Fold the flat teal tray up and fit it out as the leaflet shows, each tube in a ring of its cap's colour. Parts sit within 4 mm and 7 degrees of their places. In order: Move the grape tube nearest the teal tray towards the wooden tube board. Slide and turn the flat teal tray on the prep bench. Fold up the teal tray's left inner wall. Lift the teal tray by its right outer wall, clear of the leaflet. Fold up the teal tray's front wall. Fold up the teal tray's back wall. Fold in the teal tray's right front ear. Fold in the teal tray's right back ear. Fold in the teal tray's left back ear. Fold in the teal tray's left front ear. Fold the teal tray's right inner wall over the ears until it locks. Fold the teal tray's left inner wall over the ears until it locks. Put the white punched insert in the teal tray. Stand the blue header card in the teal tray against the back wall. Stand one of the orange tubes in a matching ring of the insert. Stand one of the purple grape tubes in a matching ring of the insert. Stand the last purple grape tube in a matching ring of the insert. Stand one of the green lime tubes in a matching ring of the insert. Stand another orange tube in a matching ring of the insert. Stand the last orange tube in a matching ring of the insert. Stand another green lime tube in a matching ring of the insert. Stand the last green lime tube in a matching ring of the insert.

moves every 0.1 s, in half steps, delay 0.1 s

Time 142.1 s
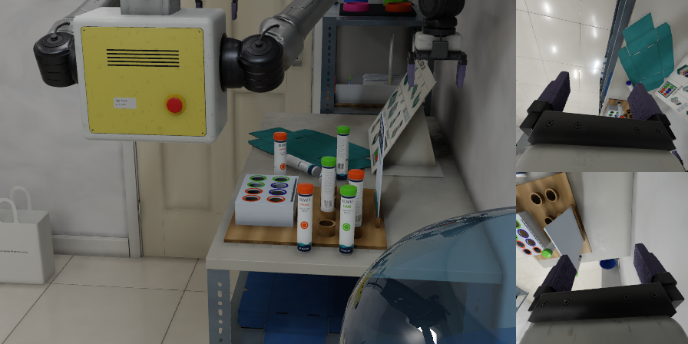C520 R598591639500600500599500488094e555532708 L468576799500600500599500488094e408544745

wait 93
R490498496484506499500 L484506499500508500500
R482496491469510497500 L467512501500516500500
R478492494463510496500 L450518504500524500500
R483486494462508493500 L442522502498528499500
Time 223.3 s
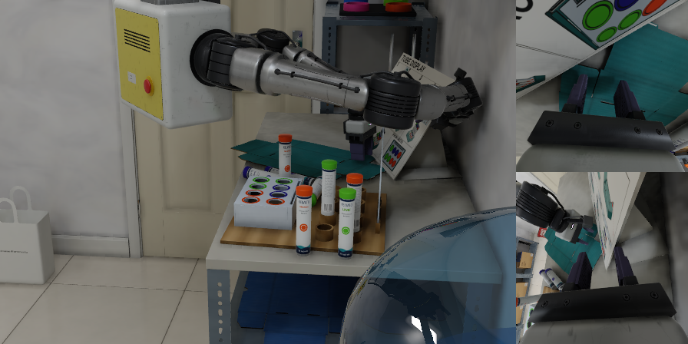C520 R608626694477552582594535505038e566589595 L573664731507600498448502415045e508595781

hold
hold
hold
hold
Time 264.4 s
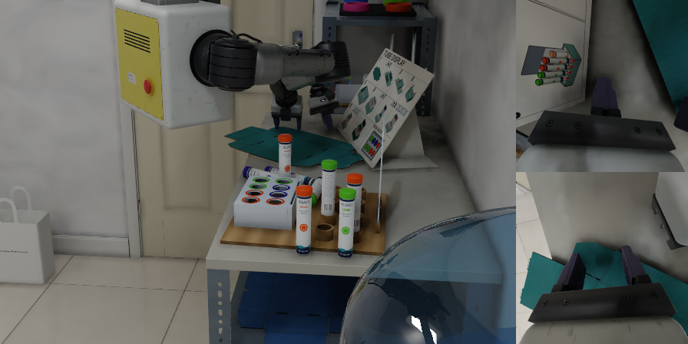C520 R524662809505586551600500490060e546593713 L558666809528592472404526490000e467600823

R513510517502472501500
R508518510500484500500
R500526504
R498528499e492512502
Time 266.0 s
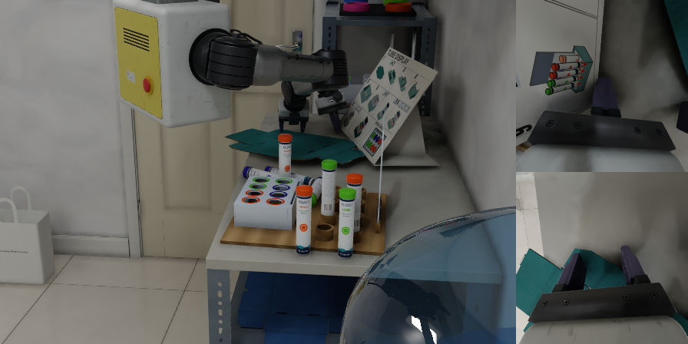C520 R526666812496584553600503503057e546598712 L565667812527594477404526495000e475601818

L552498497505506489500
L551498494505506489500
L546498491505508489500
L549498490505508489500
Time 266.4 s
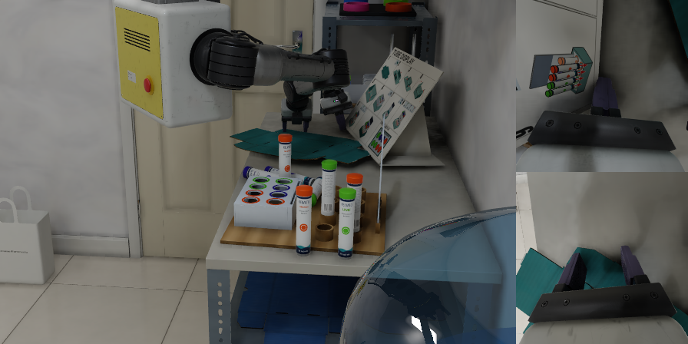C520 R529666812498584554600501503056e546597712 L569667812527594479404528498000e479601815

L554498489506508487500
R509500494500500500500 L509500494500500500510
L503500495497500501505
L484504495
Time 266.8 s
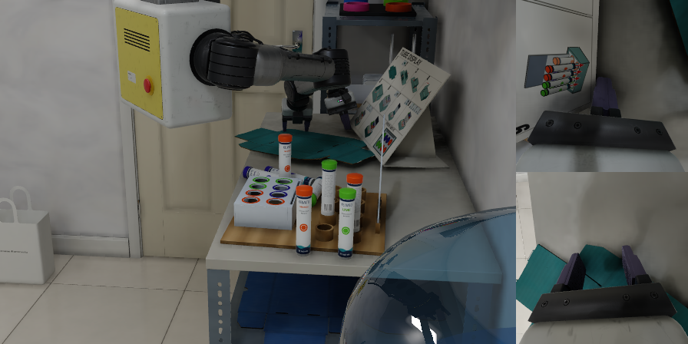C520 R531665811498584554600500504060e547597711 L573667811528594480404528499000e481601814

hold
hold
hold
hold
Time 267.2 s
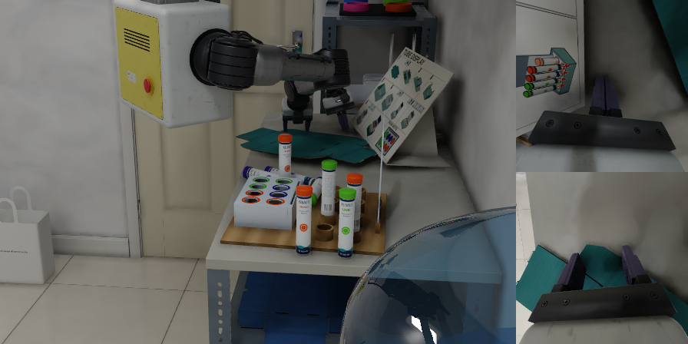C520 R530665811498584554600500503060e547597712 L571667812527594480404527499000e480601815

hold
hold
R498506499500500500500
hold
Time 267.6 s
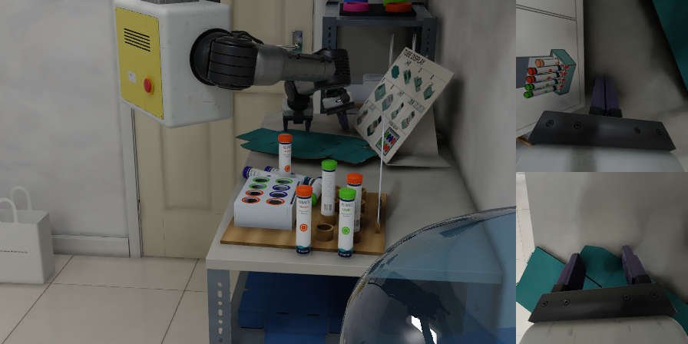C520 R530665811499584554600500503060e547597712 L571667812527594480404527499000e480601815

hold
hold
hold
hold
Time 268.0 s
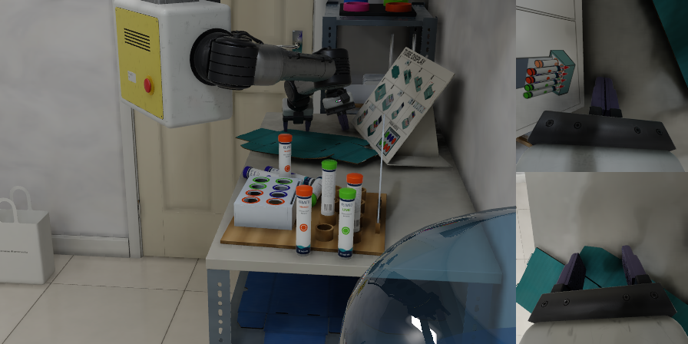C520 R530665811498584554600500503060e547597712 L571667812527594480404527499000e480601815

hold
hold
hold
hold
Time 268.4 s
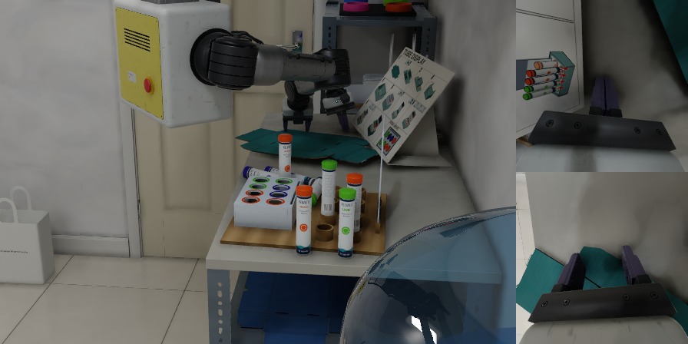C520 R530665811498584554600500503060e547597712 L571667812527594480404527499000e480601815

hold
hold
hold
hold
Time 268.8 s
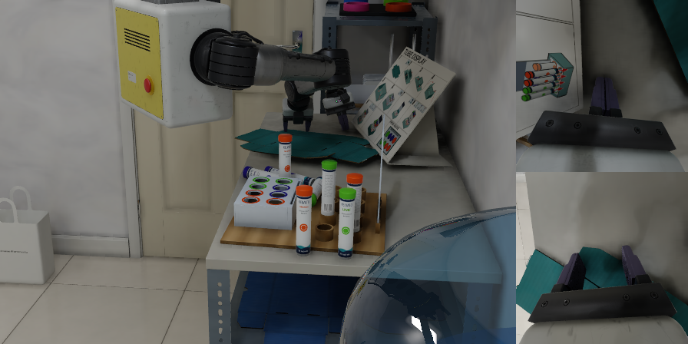C520 R530665811498584554600500503060e547597712 L571667811527594480404527499000e480601815

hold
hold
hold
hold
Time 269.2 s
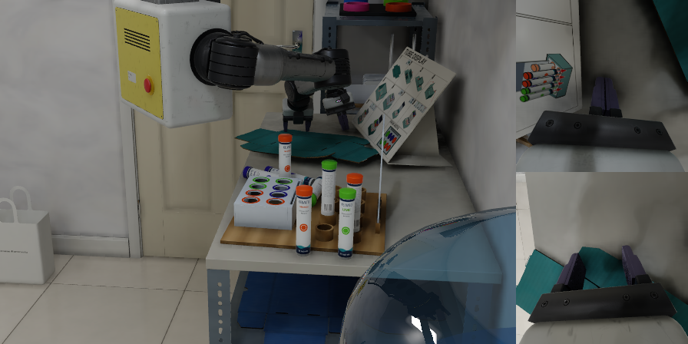C520 R530665811498584554600500503060e547597712 L571667811527594480404527499000e480601815

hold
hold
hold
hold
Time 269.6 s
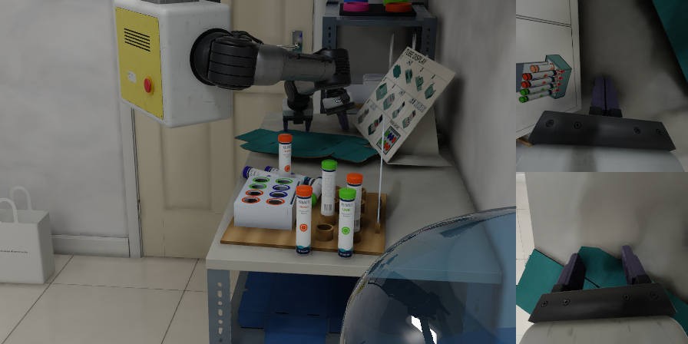C520 R530665811498584554600500503060e547597712 L571667812527594480404527499000e480601815

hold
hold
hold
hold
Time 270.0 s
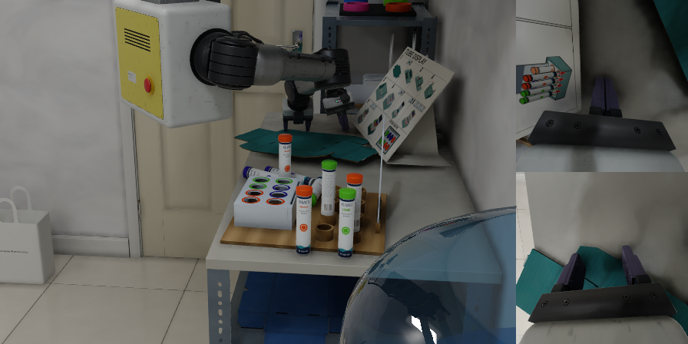C520 R530665811498584554600500503060e547597712 L571667812527594480404527499000e480601815

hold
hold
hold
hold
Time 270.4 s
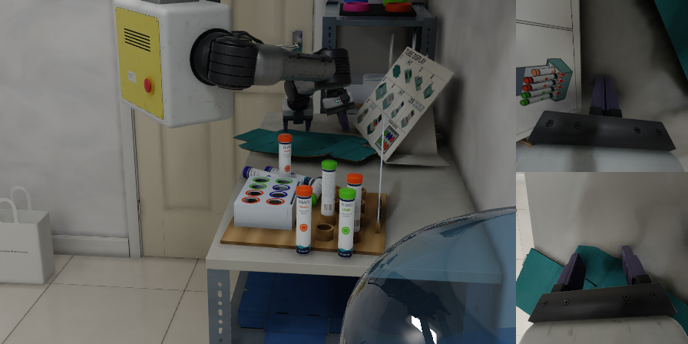C520 R530665811499584554600499503060e547597712 L571667812527594480404527499000e480601815

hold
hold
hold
R497506501
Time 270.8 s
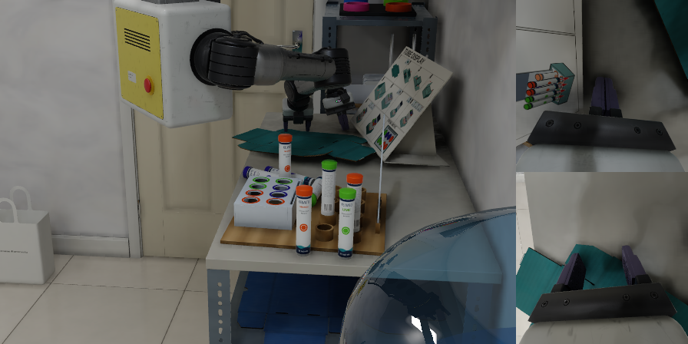C520 R530665811499584554600499503060e547597712 L571667812527594480404527499000e480601815

hold
hold
hold
hold
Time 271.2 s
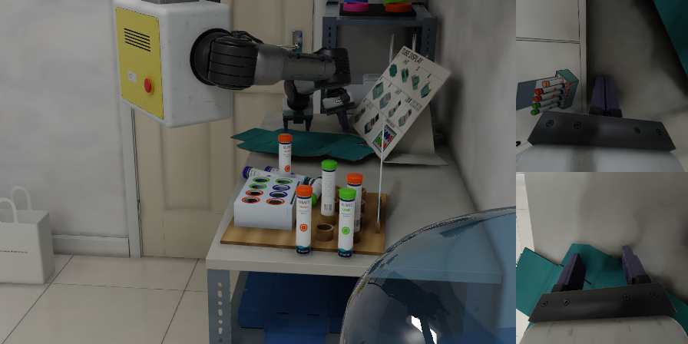C520 R530665811499584554600499503060e547597712 L571667812527594480404527499000e480601815

hold
hold
hold
hold
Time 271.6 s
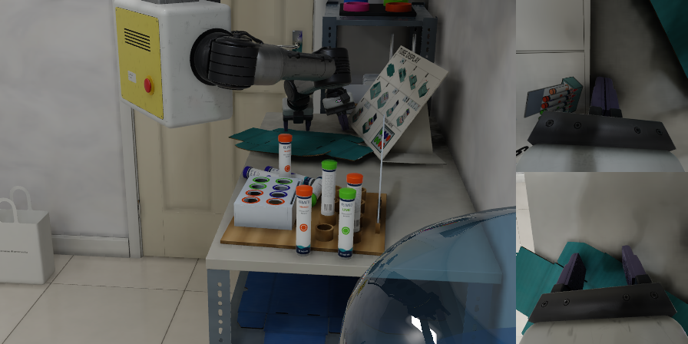C520 R530665811500584554600499503060e547596712 L571667812527594480404527499000e480601815

hold
hold
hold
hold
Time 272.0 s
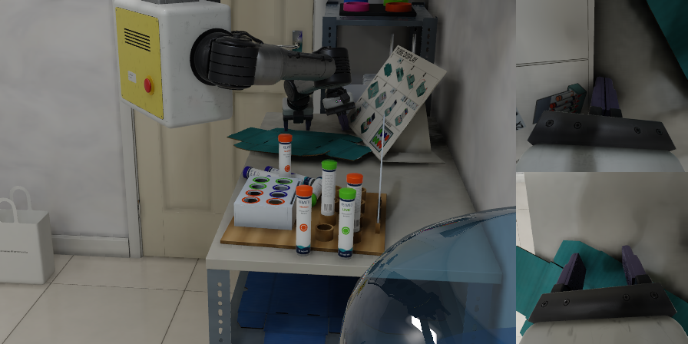C520 R530664811500584554600498503060e547596712 L571667812527594480404527499000e480601815

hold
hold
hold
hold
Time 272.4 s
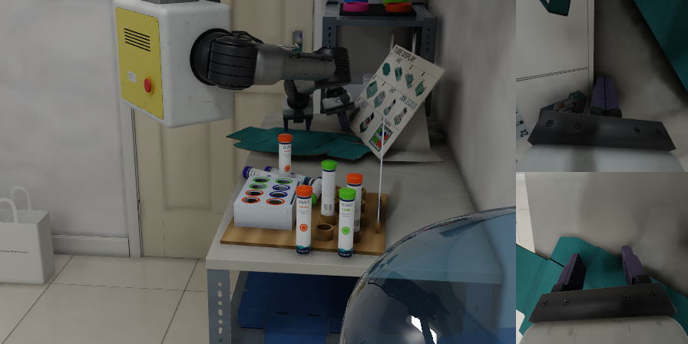C520 R530664811500584554600498503060e547596712 L571667812527594480404527499000e480601815

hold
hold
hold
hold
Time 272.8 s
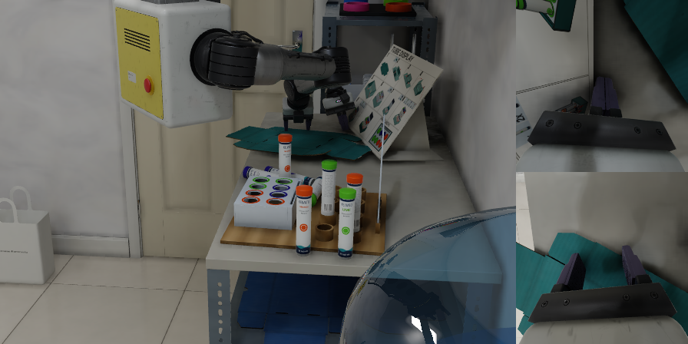C520 R530664811500584554600498503060e547596712 L571667812527594480404527499000e480601815

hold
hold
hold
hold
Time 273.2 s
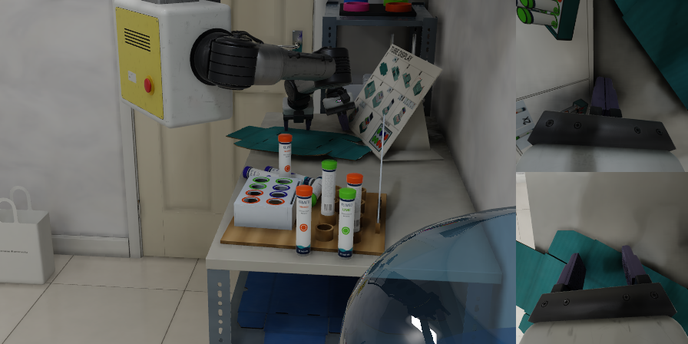C520 R530664811499584554600499503060e547596712 L571667811527594480404527499000e480601815

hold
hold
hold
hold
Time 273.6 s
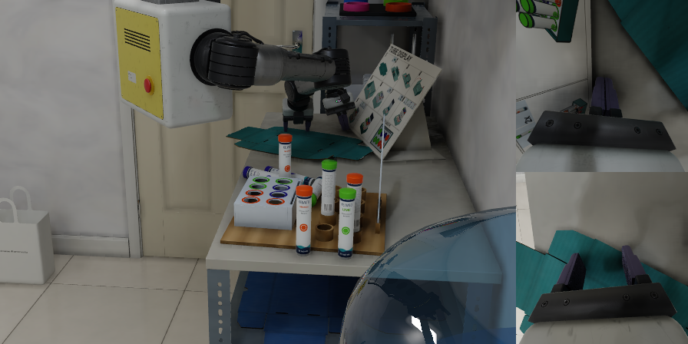C520 R530665811498584554600500503060e547597712 L571667811527594480404527499000e480601815

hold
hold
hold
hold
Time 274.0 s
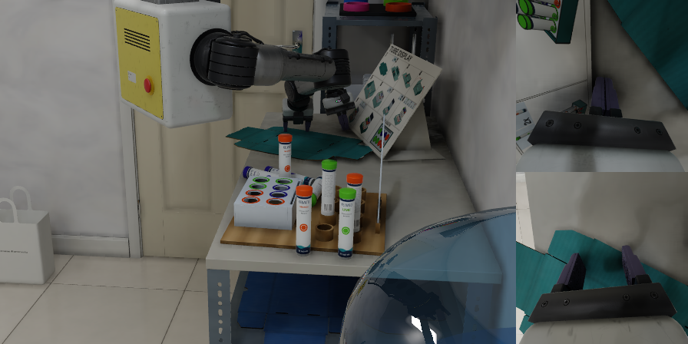C520 R530665811498585553600500503060e547597712 L571667811527594480404527499000e480601815

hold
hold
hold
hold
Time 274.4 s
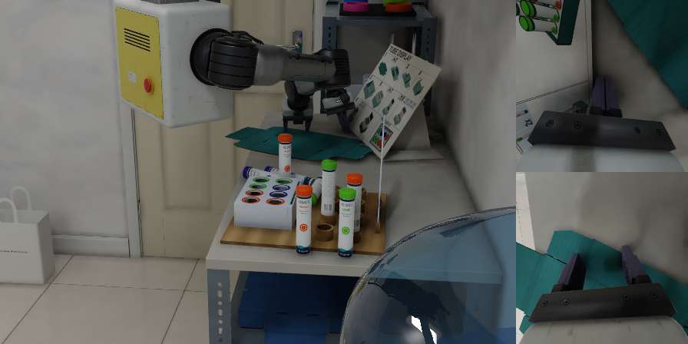C520 R530665811498585553600500503060e547597712 L571667811527594480404527499000e480601815

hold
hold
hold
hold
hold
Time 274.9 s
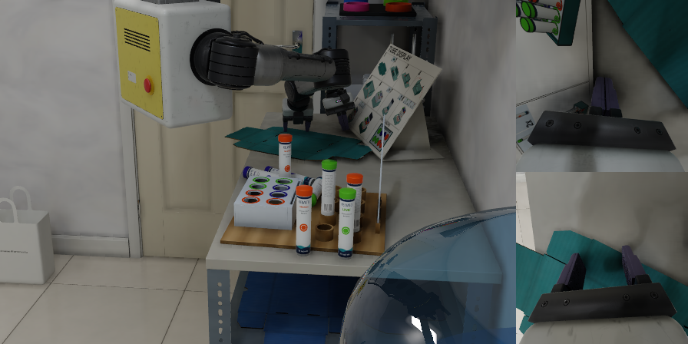C520 R530665811498584553600500503060e547597712 L571667811527594480404527499000e480601815

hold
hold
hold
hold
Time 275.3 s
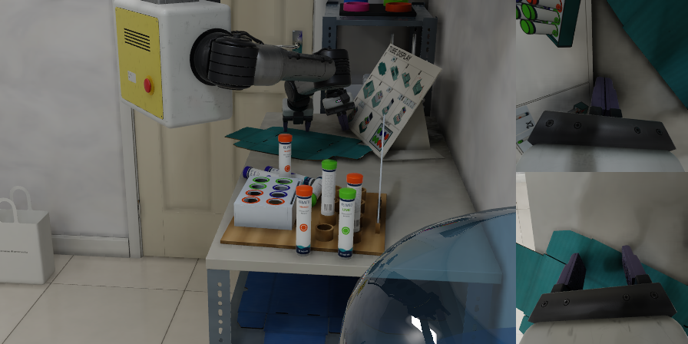C520 R530665811498584553600500503060e547597712 L571667811527594480404527499000e480601815

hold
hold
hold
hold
